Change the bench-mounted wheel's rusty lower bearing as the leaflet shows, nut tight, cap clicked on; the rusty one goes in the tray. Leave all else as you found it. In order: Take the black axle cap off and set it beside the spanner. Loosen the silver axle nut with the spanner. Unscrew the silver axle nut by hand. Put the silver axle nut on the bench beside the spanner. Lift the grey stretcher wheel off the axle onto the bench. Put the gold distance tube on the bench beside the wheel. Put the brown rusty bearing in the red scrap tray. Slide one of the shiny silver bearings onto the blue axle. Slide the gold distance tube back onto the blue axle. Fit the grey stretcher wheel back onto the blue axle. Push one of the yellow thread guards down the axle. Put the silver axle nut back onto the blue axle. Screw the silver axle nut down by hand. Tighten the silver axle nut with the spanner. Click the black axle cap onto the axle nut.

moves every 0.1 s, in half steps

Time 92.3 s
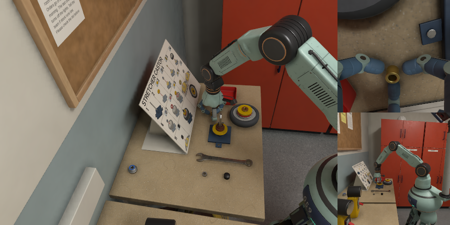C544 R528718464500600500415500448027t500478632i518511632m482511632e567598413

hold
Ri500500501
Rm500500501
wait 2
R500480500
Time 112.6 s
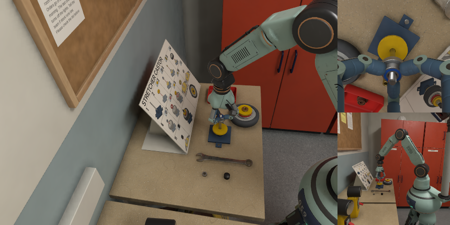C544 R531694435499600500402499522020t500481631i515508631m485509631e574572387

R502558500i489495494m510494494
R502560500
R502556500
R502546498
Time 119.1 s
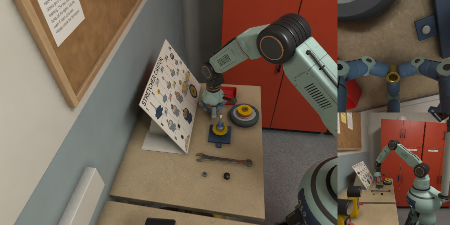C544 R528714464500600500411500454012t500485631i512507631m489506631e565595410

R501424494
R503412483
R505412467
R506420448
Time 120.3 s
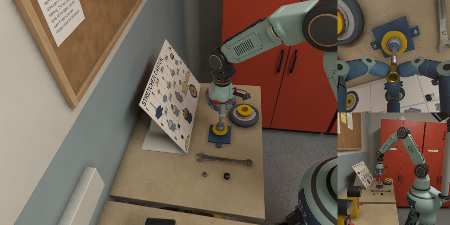C544 R532685435500600501411500454012t500485631i512507631m489506631e578569384

hold
R500500500
hold
hold
R500504502
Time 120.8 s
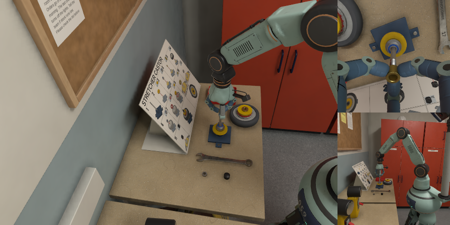C544 R532685435500600500411500454012t500485631i512507631m489506631e577570384

R500508502
R500510500
R500510500
R500508500
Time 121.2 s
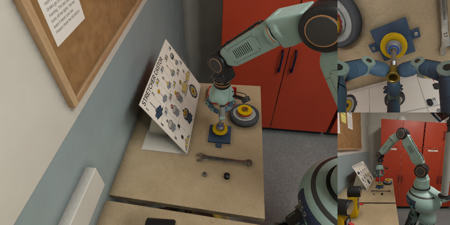C544 R532687435500600500411500454012t500485631i512507631m489507631e576570385

R500508500
hold
hold
hold
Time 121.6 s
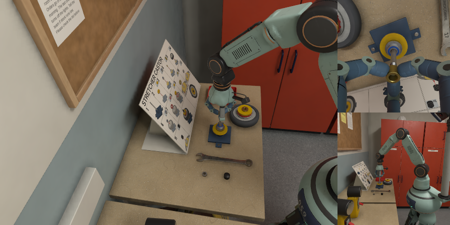C544 R532688435500600500411500454012t500485631i512507631m489506631e576571385

R502520500
R502542500
R500554500
R502556500
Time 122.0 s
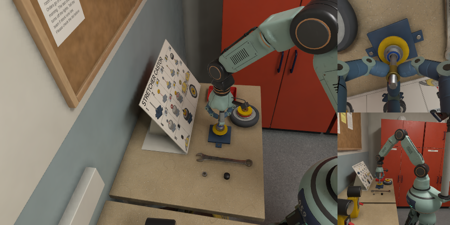C544 R532694435500600500411500454012t500485631i512507632m488507632e573574388

R502546500t500507496m510493492
R502532500t500505497i492494494m508494494
R502516500t500502499i497498498m503498498
Rt500499500i501500500m499501500
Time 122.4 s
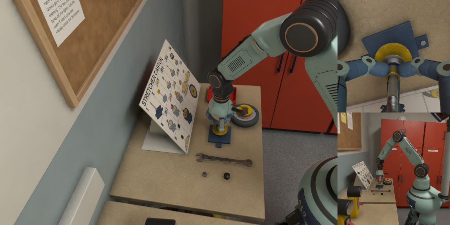C544 R532703435500600500411500454012t500485631i512507632m488506632e570577391

Rt500497500i503502500m497502500
Rt500495500i505503500m496503500
Rt500489501i510505500m491505500
Rt500493501i508504501
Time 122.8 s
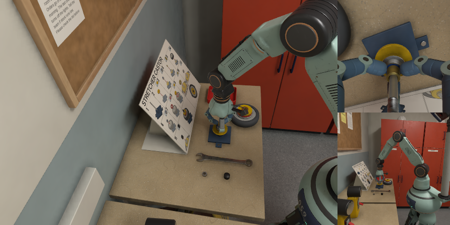C544 R532703435500600500411500454023t500479632i517510632m484509632e570577391

Ri505503501
Rm498501501
hold
hold
hold
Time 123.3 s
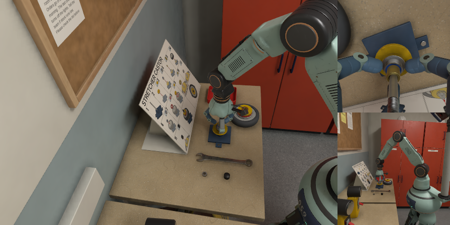C544 R532703435500600500411500454034t500475632i521513632m478512633e570577391

R500482500t500492502i510505505m490506505
R500460500t500487509i520511514m481511513
R500440500t500469513i529517513m472516512
R500428500t500465511i529517508m467519508
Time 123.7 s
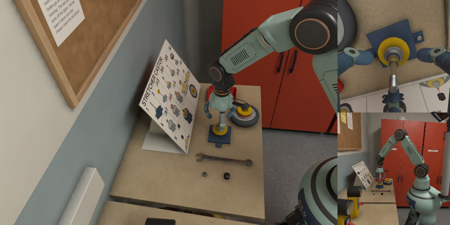C544 R532693435500600500411500454080t500454644i543525646m457524645e573573388

R503428504t500460506i532518502m468519503
R507442507t500471501i523513500m477514500
R521470517t500482500
R537498526t500493499
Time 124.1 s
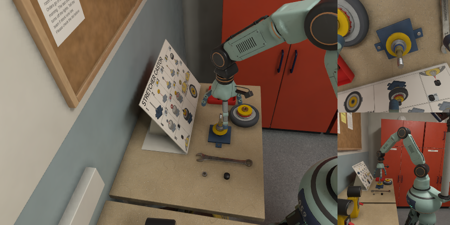C544 R535683437500600500411500454142t500419647i570541646m430541646e579569384

R551516536
R558526541m499500500
R562530542
R562532542
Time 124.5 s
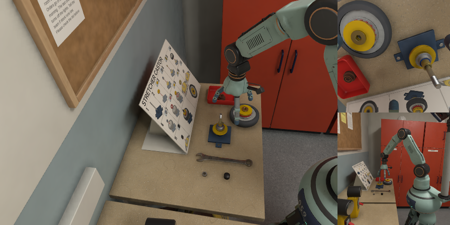C544 R548689446500600500411500454142t500418646i571541646m429541646e582570389

R562532544
R560530541
R548524532
R532516523
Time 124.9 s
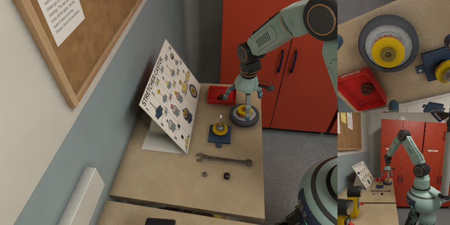C544 R559695455500600500411500454142t500418646i571541646m429541646e585572397

R516508513
hold
hold
hold
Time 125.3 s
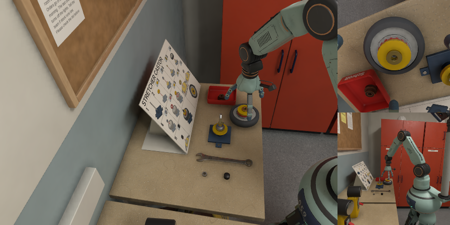C544 R561696456500600500411500454142t500418646i571541646m429541646e585573398

R502524500
R502550500
R500570500
R500576500
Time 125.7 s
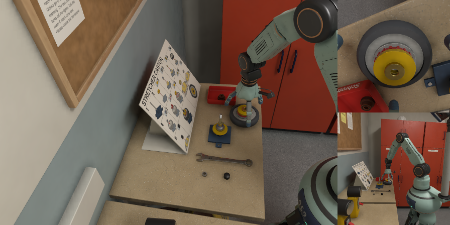C544 R561707456500600500411500454142t500418646i571541646m429541646e582577403

R500558498
R500534498
R500516498
hold
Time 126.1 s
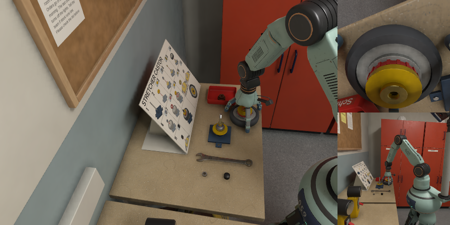C544 R561714455500600500411500454142t500418646i571541646m429541646e580582408

hold
Rt500506500i495497500m505497500
hold
Rm505497500
Rt500504500i496498500m504498500
Ri496498500m504497500
Rt500503500i496498500m504497500
Rt500503500i496498500m504498500
Rt500503500i496498500m504498500
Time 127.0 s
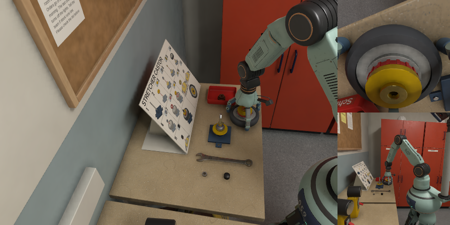C544 R561714455500600500411500454126t500428647i561535647m439535647e580582408

Rt500503500i496498500m504498500
Rt500503500i496498500m500501500
Rt500503500i501500500m500501500
Rt500503500i501500500
Rt500501500i499499500m501499500
Rt500517502i475486501m524486502
Rt500536498i452473492m548472493
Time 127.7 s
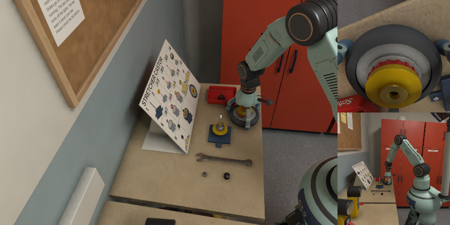C544 R561714455500600500411500454118t500433647i558533647m441534647e580582408

Rt500550492i438464480m563464481
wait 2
R500500500
Ri439464479
hold
R500496500
R500482500
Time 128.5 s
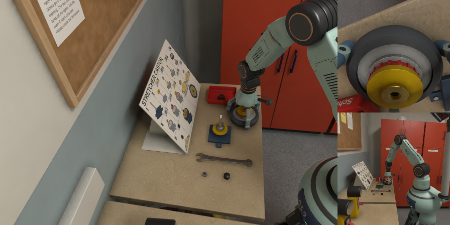C544 R561714455500600500411500454116t500436647i557533647m442534647e580582408

R500462500
R495438497
R489416494
R479410485
